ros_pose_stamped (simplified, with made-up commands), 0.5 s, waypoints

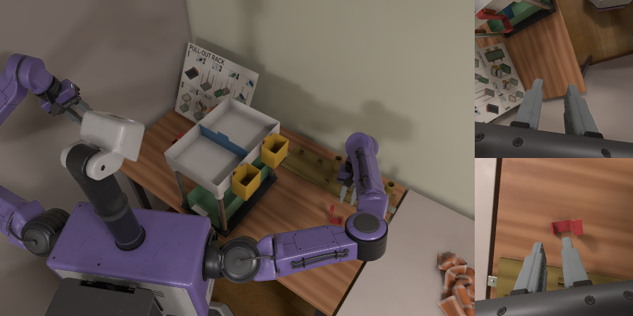R 429 -531 121, -26 4 -96, 14 99 1, 24. L 402 264 436, 21 -30 -93, -44 82 -37, 30. Base. Camera -292 -342 1186, 62 15 -77, 17 -98 -5
right_pose: {position: {x: 0.4287, y: -0.5312, z: 0.1208}, orientation: {x: -0.070, y: -0.989, z: -0.013, w: 0.132}}
right_gripper: {position: 0.0235}
left_pose: {position: {x: 0.4022, y: 0.2639, z: 0.4356}, orientation: {x: -0.241, y: 0.952, z: -0.176, w: 0.067}}
left_gripper: {position: 0.0302}
base: {forward: 0.0000, left: 0.0000, turn_left: 0.000}

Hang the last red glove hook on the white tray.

right_pose: {position: {x: 0.4101, y: -0.5316, z: 0.0280}, orientation: {x: -0.077, y: -0.988, z: -0.010, w: 0.132}}
left_pose: {position: {x: 0.4021, y: 0.2647, z: 0.4354}, orientation: {x: -0.241, y: 0.952, z: -0.177, w: 0.066}}
